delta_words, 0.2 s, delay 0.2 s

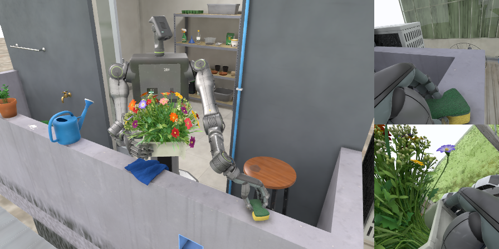R -166 610 1049, 99 10 -13, -13 -1 -99, 89, tips 18 -5 148, 25 107 151, 5 98 150, -15 102 145, -33 106 130. L 304 799 832, 20 87 -44, -98 15 -16, 33, tips 19 -32 147, 25 -82 148, 5 -84 148, -15 -85 145, -33 -86 130. Camera 1665, 0 44 90, 100 0 0

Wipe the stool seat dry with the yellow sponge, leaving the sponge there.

R right 0 tipaway 0 close 15t497543499i502490501m500488499r500501500l498492502 L up 26 close 28t500487498i500511499m500511498r500510499l500509500
